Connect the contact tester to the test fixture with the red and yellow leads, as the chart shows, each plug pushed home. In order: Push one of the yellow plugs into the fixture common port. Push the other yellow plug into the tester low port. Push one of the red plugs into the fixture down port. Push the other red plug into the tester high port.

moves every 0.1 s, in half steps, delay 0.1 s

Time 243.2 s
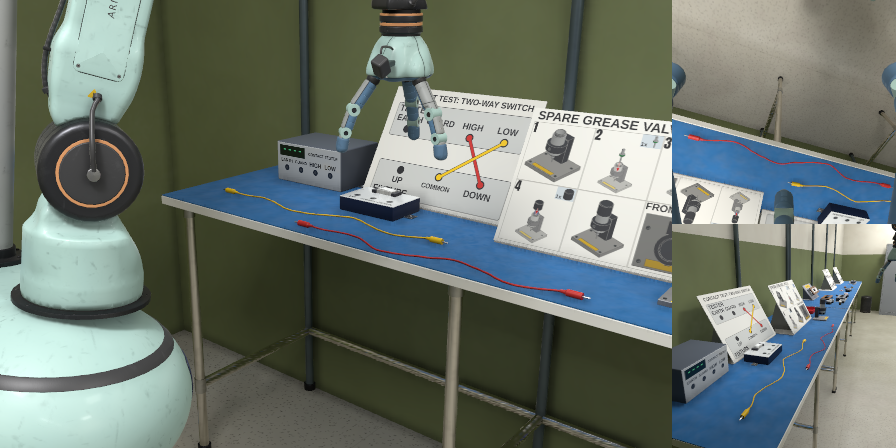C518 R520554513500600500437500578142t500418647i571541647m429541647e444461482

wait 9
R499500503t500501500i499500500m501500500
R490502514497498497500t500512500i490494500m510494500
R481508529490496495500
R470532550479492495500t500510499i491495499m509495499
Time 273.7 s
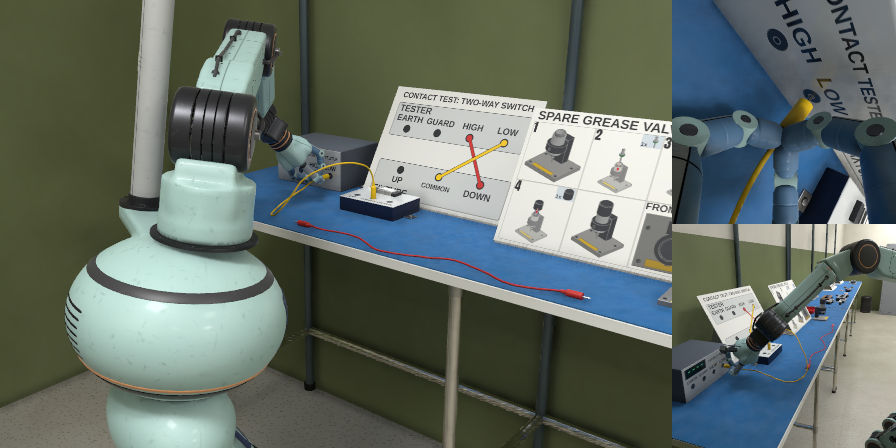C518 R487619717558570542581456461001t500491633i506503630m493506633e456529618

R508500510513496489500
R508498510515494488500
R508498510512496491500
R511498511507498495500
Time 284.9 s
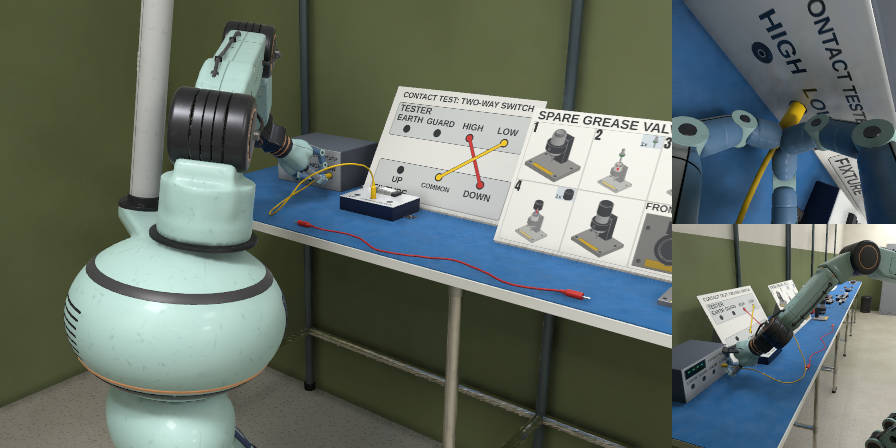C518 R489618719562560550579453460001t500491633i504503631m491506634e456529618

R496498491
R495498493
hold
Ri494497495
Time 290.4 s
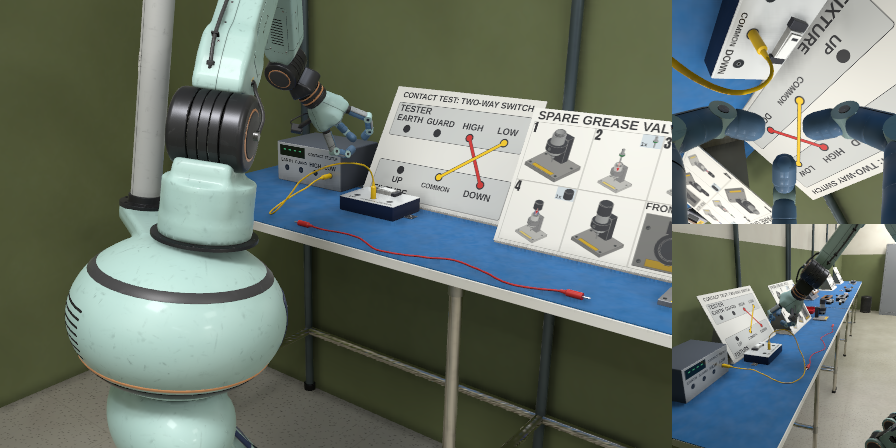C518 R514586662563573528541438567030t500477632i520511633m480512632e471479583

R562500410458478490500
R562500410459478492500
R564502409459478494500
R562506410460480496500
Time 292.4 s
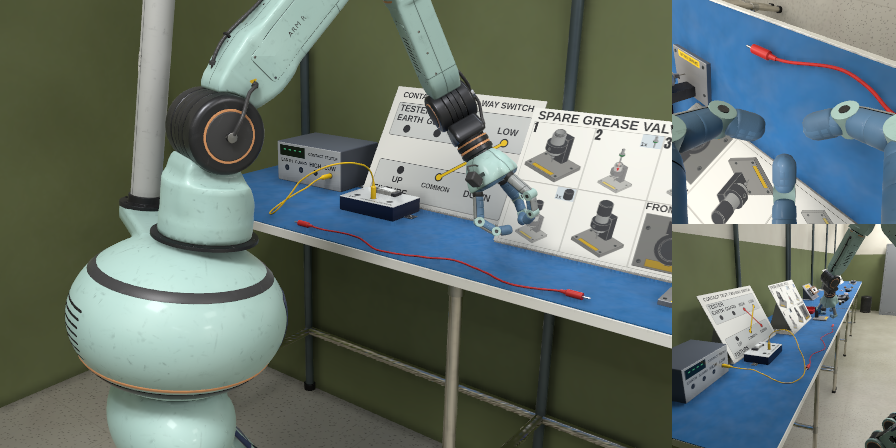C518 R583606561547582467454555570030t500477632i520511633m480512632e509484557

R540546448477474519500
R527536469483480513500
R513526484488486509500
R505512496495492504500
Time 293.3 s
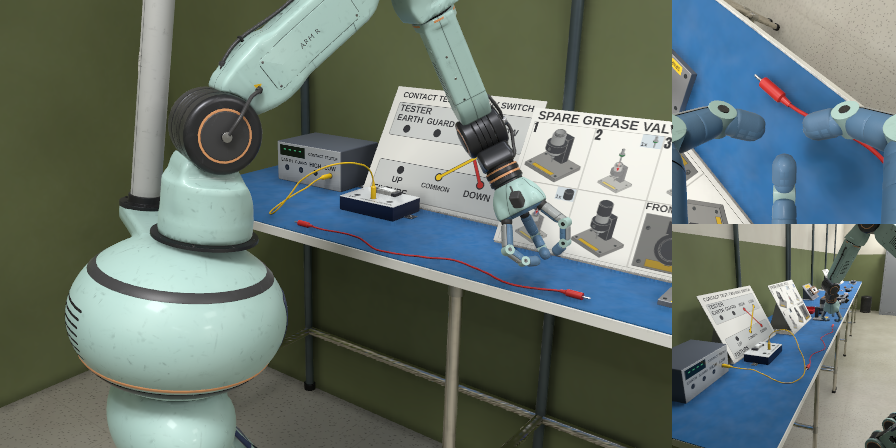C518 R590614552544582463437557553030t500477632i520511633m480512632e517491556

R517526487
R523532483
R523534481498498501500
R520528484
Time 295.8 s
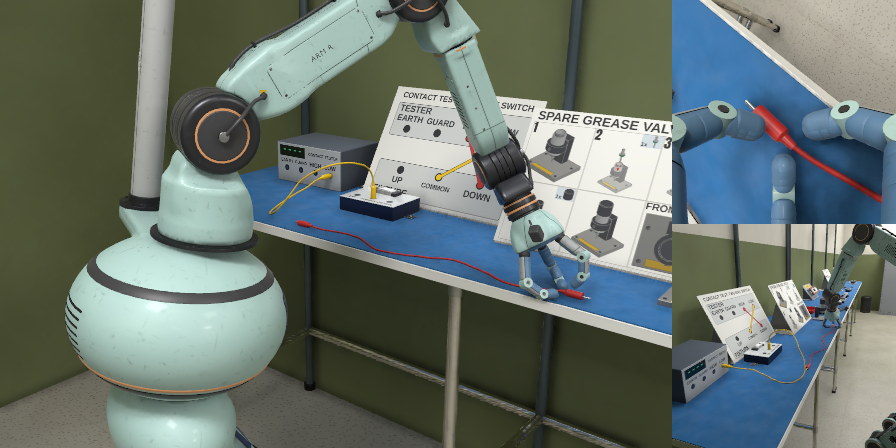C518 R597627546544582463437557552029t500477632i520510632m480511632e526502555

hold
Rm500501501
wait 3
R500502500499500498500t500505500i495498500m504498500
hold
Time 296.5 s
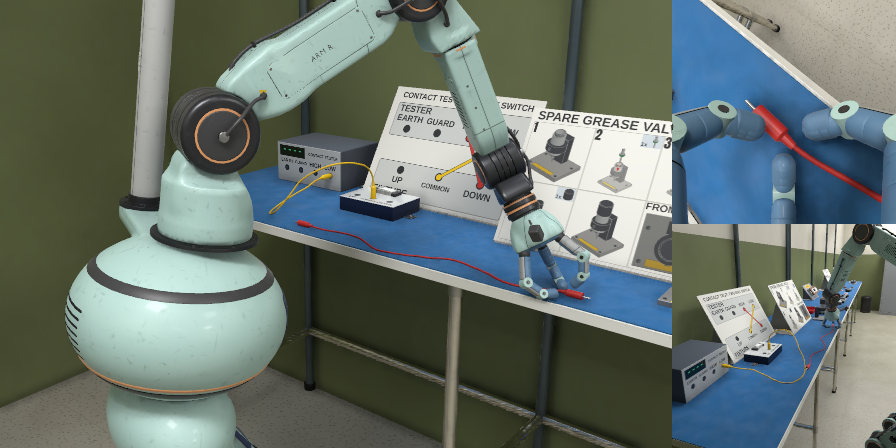C518 R597627546544582463437557552029t500477632i520511633m481511633e526502555

R500504500m504498500
R500506500t500504500i495497500m504498500
Rm504498500
R502506499t500504500i495498500m505498500
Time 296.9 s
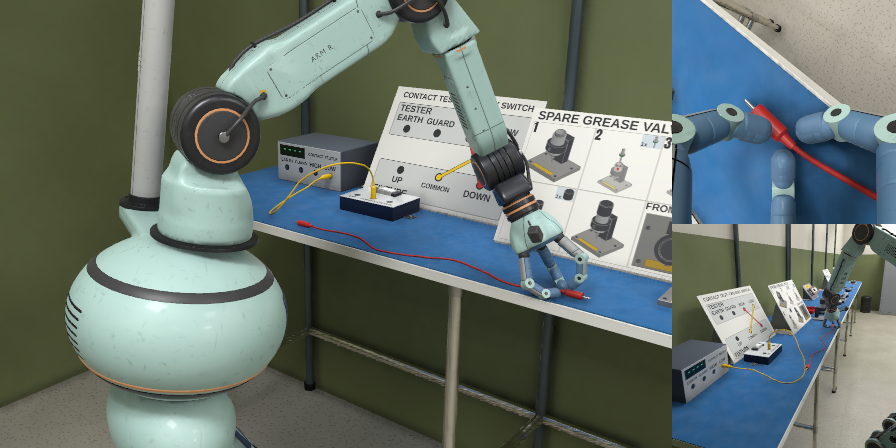C518 R597627547544582463437558552018t500483633i515508633m485508632e526502555

Rt500504500i495498500m505499500
Rt500504500i495498500m504499500
Rt500499500i495498500m505499500
R499504498i495498500m500501500
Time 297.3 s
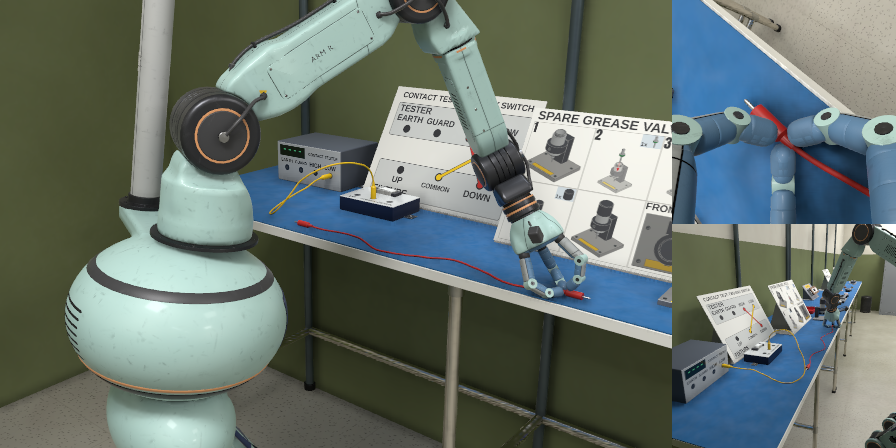C518 R597627546544582463437558552008t500486633i509505633m489506633e526502555

Ri495498500
R499502498t500501500i499500499m501500499
Rt500503499i497498497m505498498
Rt500505497i495497495m508497496
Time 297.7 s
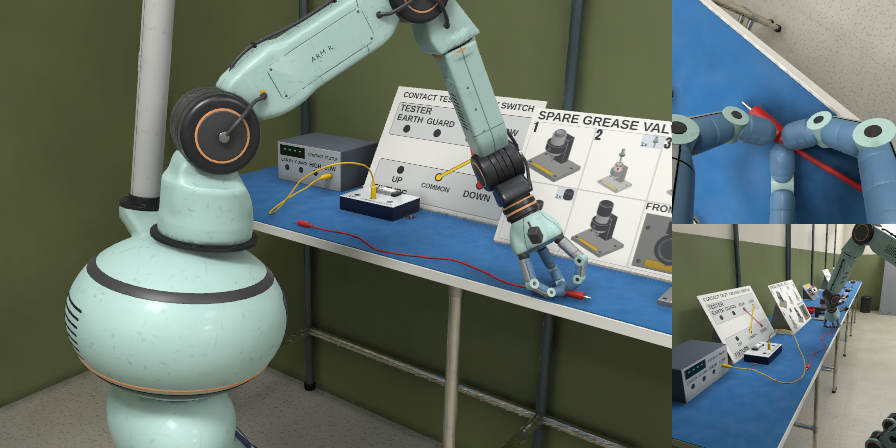C518 R597628546544582463437558552007t500485633i506504633m489505632e526502555

Rt500505497
R500498500t500505498i493496494m509496495
R502492499t500504498i492496493m509496494
R502484499i491496493m510496494
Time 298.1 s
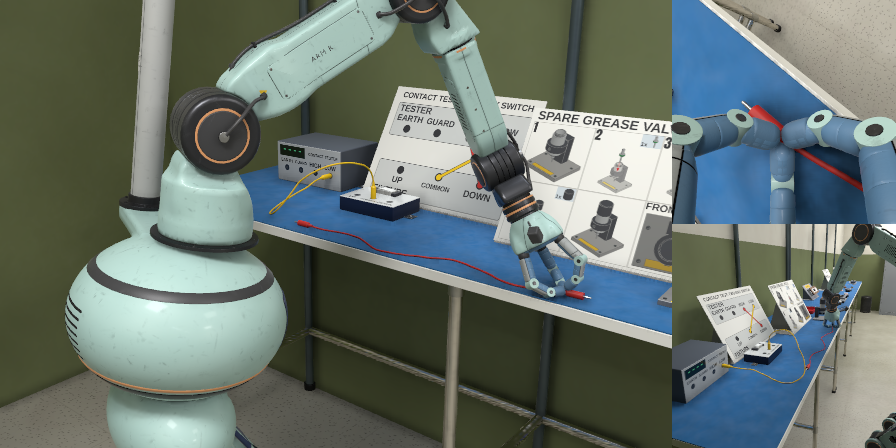C518 R597627546544582463437558552003t500490630i507502633m490504632e526502555

R497474503503500501500t500503499
R481458518508500505500
R462450536514502510500m509497494
R441456559522504513500i490497493
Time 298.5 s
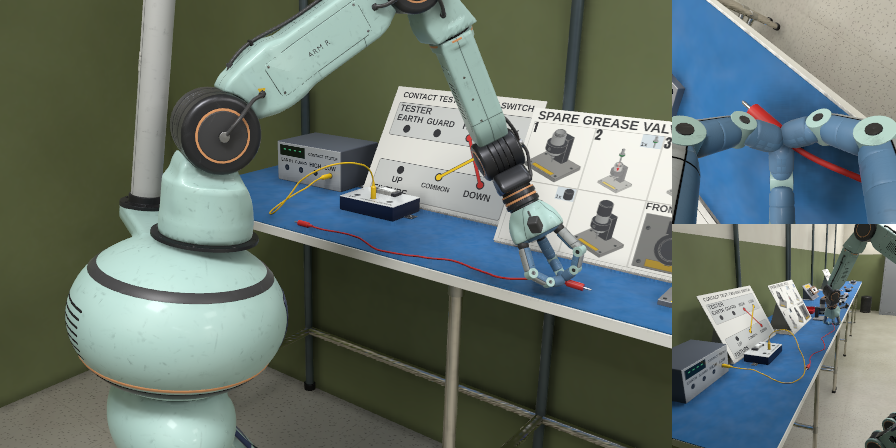C518 R593619550541585467436553556002t500491630i508502633m491503632e520494554

R427472579530506517500
R423482591533508520500
R425488597533508520500
R429492602533512520500
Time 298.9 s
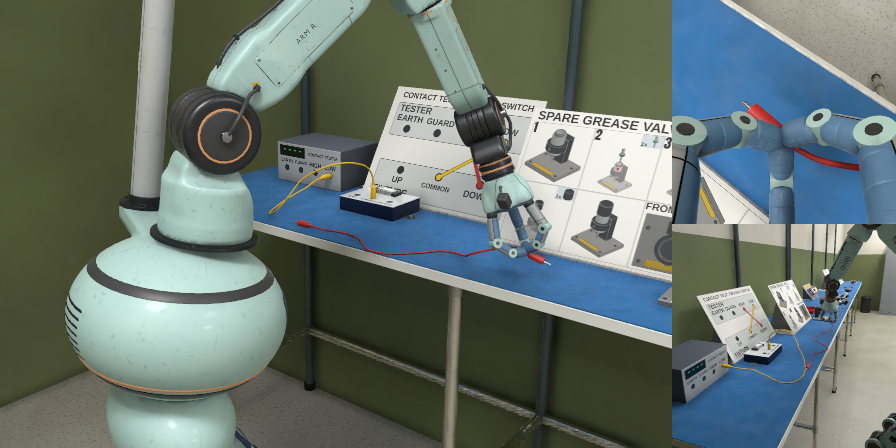C518 R579615566531594483434534567002t500491630i508502633m491503632e511485555

R433494605533514520500
R439494604530514523500
R440496608529512525500
R444498611528510528500
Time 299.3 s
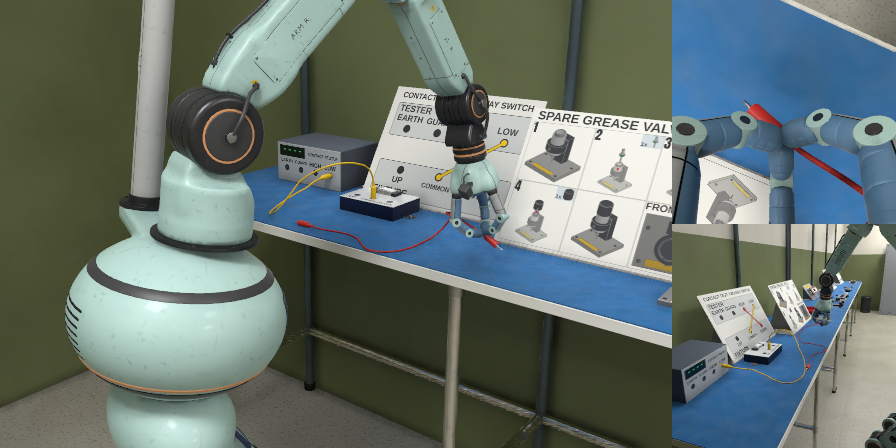C518 R563613593514599505439505579002t500491630i508502633m491503632e507484560

R447496610526508529500
R449494609527506531500
R448490612527504531500
R450486611527500531500
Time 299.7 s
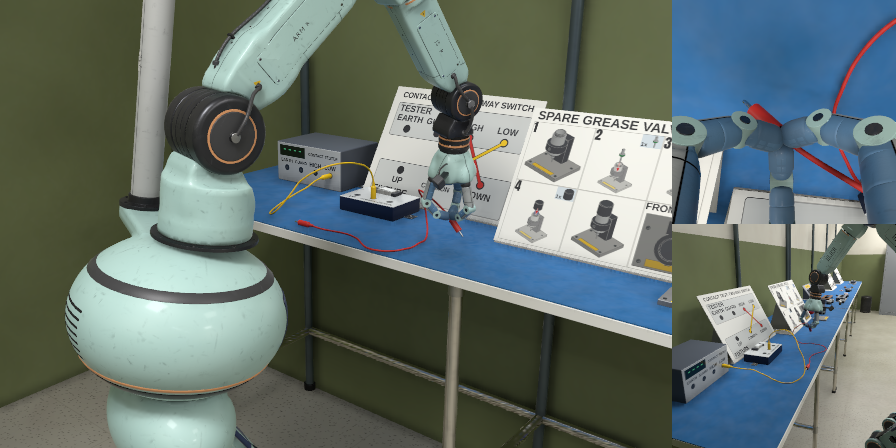C518 R551612617494597522445478581002t500491630i508502633m491503632e507488566

R452482610529498532500
R453480608531496531500
R455476607530494529500
R456474604532492528500
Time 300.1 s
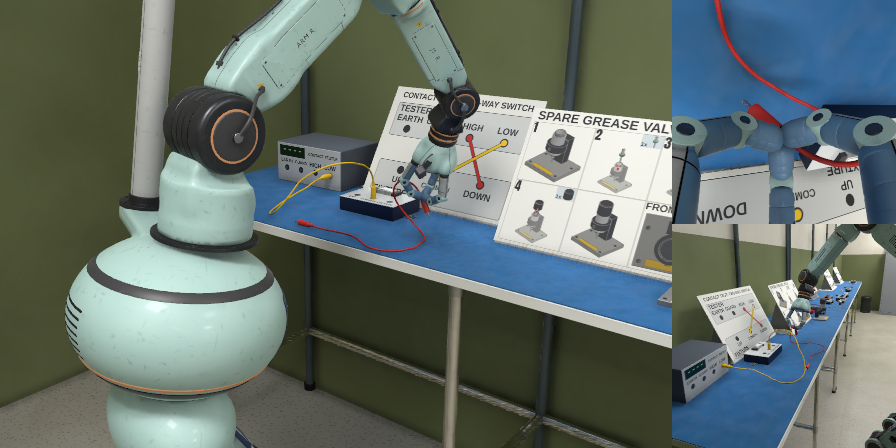C518 R540607641473587541451451572002t500491630i508502633m491503632e509494572

R455474602535490530500
R460478592533490526500
R466486579532490522500
R476502554523494517500
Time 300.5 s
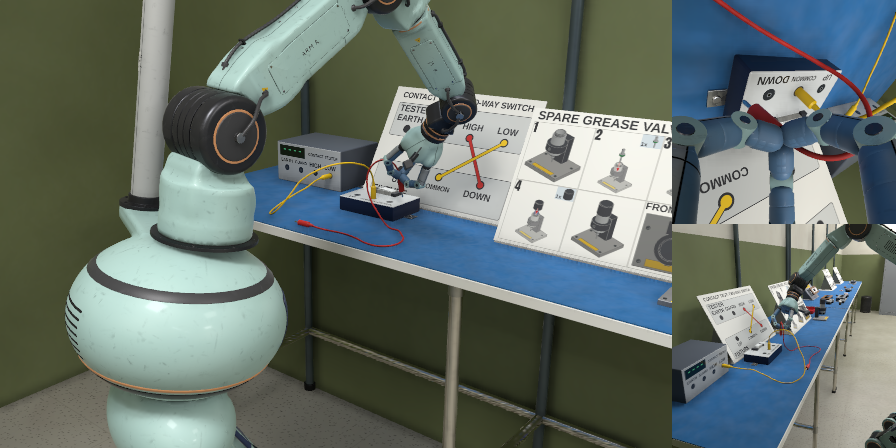C518 R532602659456571555456430556002t500491630i508502633m491503632e512503579

R486516531514496510500
R492514514508498505500
hold
R500500500
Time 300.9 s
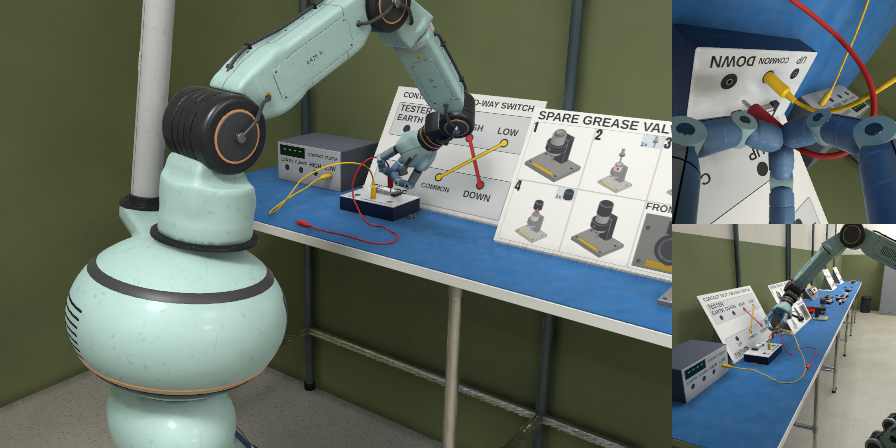C518 R529604666450563560460422548002t500491630i508502633m491503632e513507581

hold
R500502500
R501506497497504503500
R500510496495506504500
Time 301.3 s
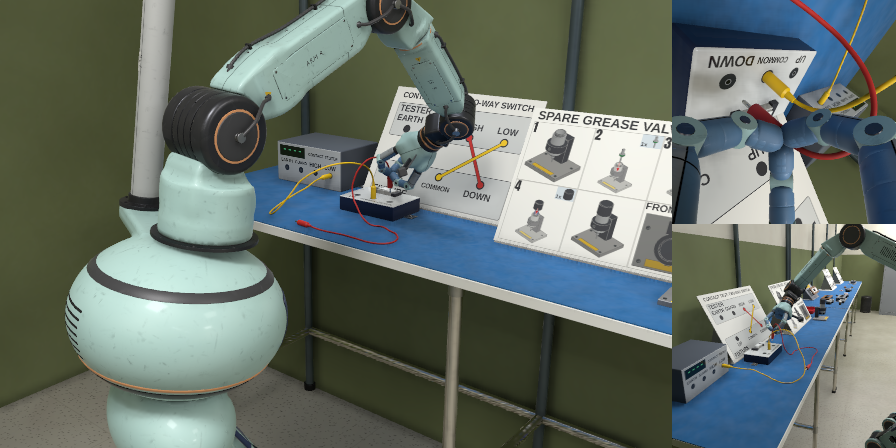C518 R529604665450563560461422549002t500491630i508502633m491503632e513508581

R502512493493508505500
R502512493492508507500
R502510495492508507500
R501510497493506505500
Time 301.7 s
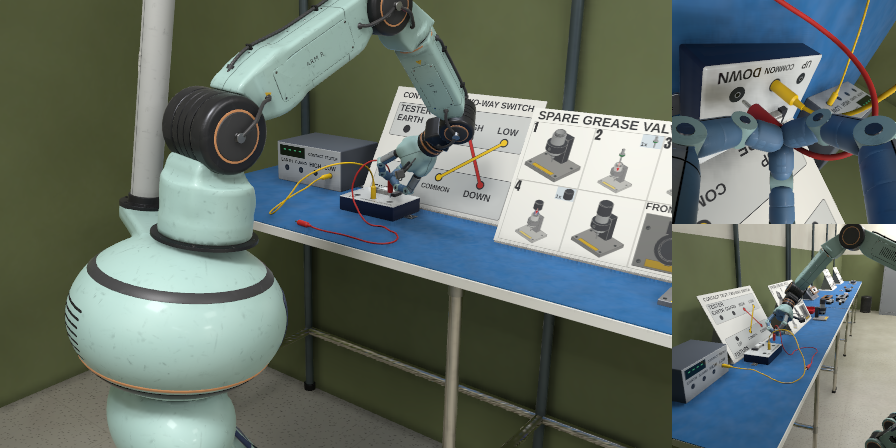C518 R529607664451564559468423555002t500491630i508502633m491503632e514508581

R501510502
R499510509
R500508511
R499508509
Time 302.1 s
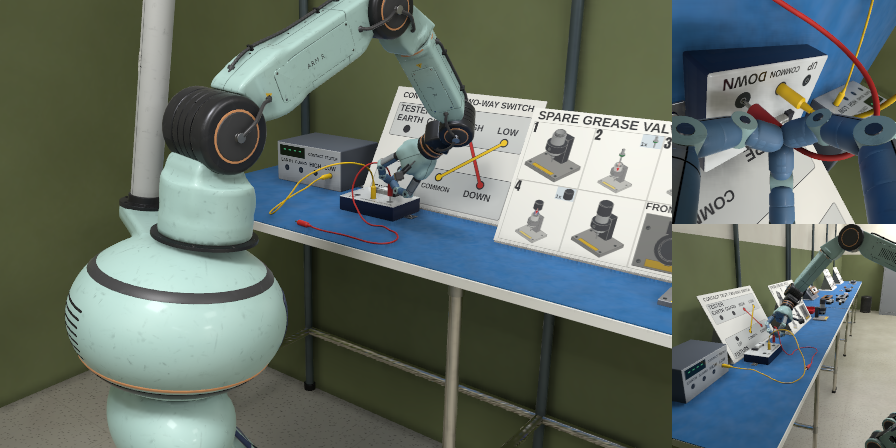C518 R529609665451564559469424557002t500491630i508502633m491503632e514510583

R499508503
R500508500
R501508497
R501508497
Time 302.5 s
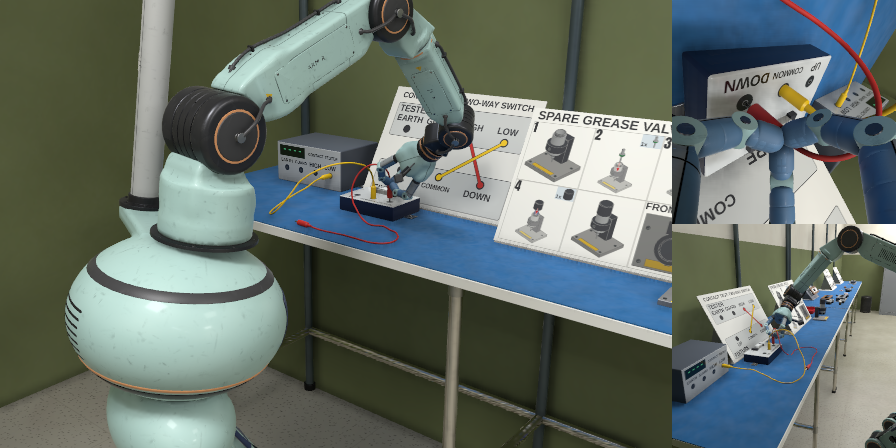C518 R529610665451564559469424557002t500491630i508502633m491503632e514511583

hold
Rt500502499
hold
hold
R500506500494500496500
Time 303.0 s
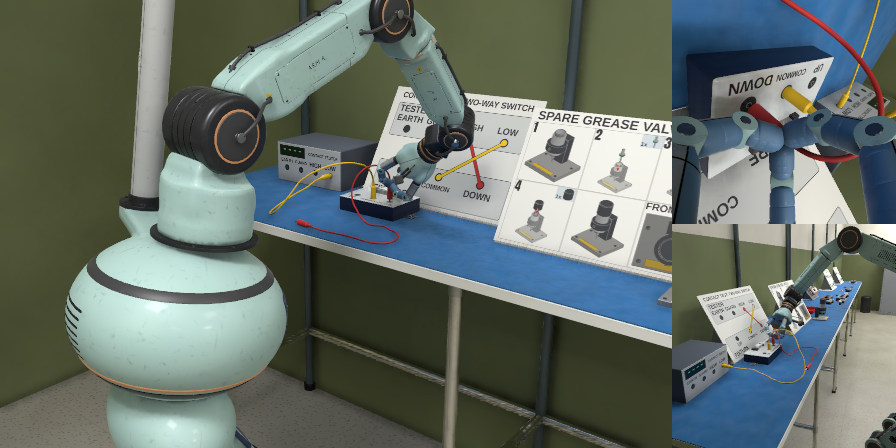C518 R529610665451564559469424557002t500491630i508502633m491503632e515511583

R500510500487500488500
R500514500481500484500
R497514499478500483500
R498516501482500486500
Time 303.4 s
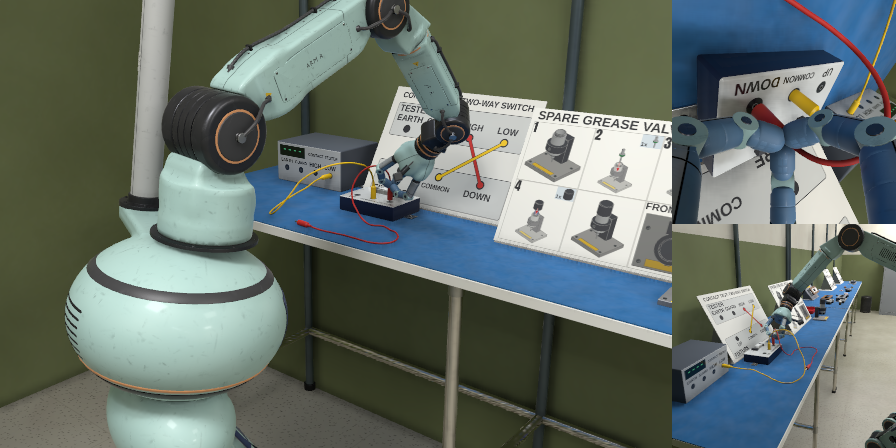C518 R529612665458575551462435565002t500492630i508504633m491505632e511508584

R500516500i489495493
R500518500
R500516500
R500516500
